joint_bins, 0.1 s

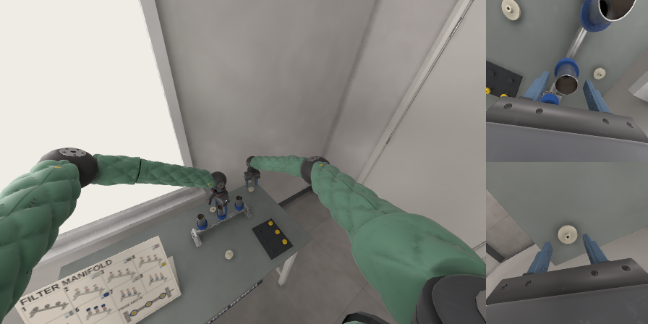R joints 71 25 -104 44 93 -62 20, 985 -324 856, 0 0 -100, 0 100 0, 60. L joints 87 14 -120 88 -93 59 -164, 757 -64 960, 0 0 -100, 87 50 0, 67. Torso joints 936. Base. Camera 156 -27 1710, 78 -22 -59, -27 -96 0

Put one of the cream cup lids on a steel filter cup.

128 128 128 128 128 128 128 138 130 129 130 129 130 130 130 138 128 128 128 128
